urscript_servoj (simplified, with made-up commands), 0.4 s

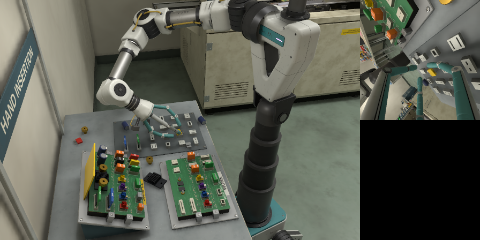R joints 75 49 -104 88 -60 90 -64, 325 -156 60, -68 26 -68, -1 -94 -34, 36, tips 0 -15 200, 25 14 199, -25 14 199. Torso joints 429. Base. Camera 758 748 892, -35 -71 -61, -89 45 -1
servoj([1.3081, 0.8482, -1.8104, 1.5392, -1.0428, 1.5693, -1.1095])
rq_move(203)
set_thumb([0.000, -0.015, 0.200])
set_index([0.025, 0.014, 0.199])
set_middle([-0.025, 0.014, 0.199])
set_torso([0.429])
set_base([0.000, 0.000, 0.0000])

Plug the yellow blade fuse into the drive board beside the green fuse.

servoj([1.2649, 0.8117, -1.7571, 1.4706, -1.0751, 1.6990, -1.6509])
rq_move(202)
set_thumb([0.000, -0.016, 0.199])
set_index([0.025, 0.015, 0.199])
set_middle([-0.025, 0.015, 0.199])
set_base([0.000, 0.000, -0.0002])
